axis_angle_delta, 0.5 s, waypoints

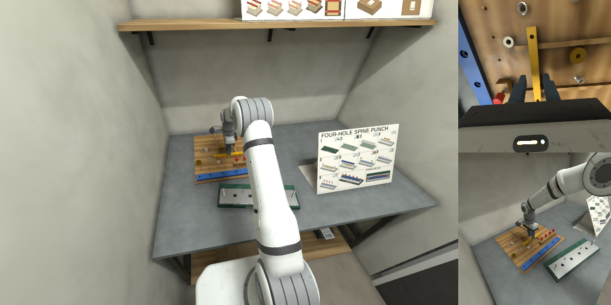R 709 16 63, 0 1 -100, 100 0 0, 30. Base. Camera 6 136 692, 73 -13 -67, -17 -98 0

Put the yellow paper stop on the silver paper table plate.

position: 0.1 0.1 -2.9; rotation: -1.00 0.02 -0.02 0.5
base: 0.0 0.0 0.0
